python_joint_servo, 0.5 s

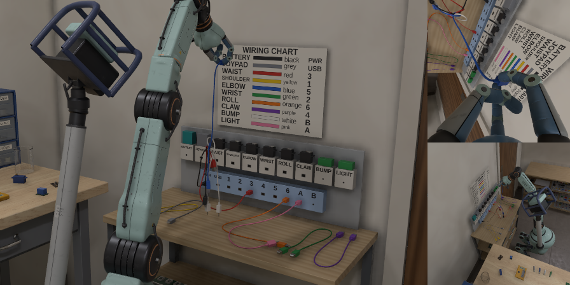R joints -16 -2 29 -13 97 7, 459 40 547, 68 0 -74, 74 0 68, 19, tips 0 28 101, 11 1 141, -12 2 142. Torso joints 48. Base. Camera -942 -800 652, 83 51 -22, 53 -85 1
arm.servo_j([-0.273, -0.031, 0.507, -0.232, 1.695, 0.128])
arm.gripper.move(0.019)
arm.move_thumb(0.000, 0.028, 0.101)
arm.move_index(0.011, 0.001, 0.141)
arm.move_middle(-0.012, 0.002, 0.142)
torso.move(0.048)
base.move(0.000, 0.000, 0.000)

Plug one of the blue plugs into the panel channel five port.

arm.servo_j([-0.273, -0.029, 0.504, -0.231, 1.698, 0.128])
arm.gripper.move(0.004)
arm.move_index(-0.005, 0.000, 0.132)
arm.move_middle(0.005, 0.000, 0.133)
